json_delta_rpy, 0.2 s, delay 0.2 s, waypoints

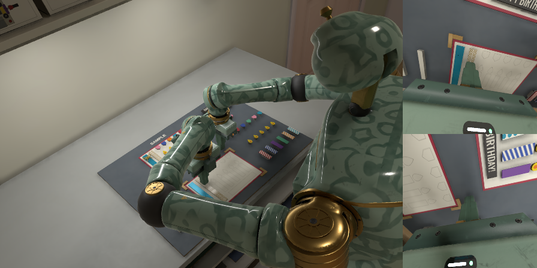R 499 -173 18, 0 0 -100, 97 -26 0, 0. L 466 -4 33, 1 0 -100, -26 -97 0, 0. Base. Camera 35 591 893, 43 -60 -67, -85 -51 -8

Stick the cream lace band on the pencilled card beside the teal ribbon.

{"right": {"position": {"x": -0.1, "y": -0.7, "z": -6.0}, "rotation": {"roll": -0.1, "pitch": 0.4, "yaw": -0.1}}, "left": {"position": {"x": -11.0, "y": 2.7, "z": -12.0}, "rotation": {"roll": -0.1, "pitch": 0.5, "yaw": 0.3}}, "base": {"forward": 0.1, "left": 0.1, "turn_left": 0.0}}
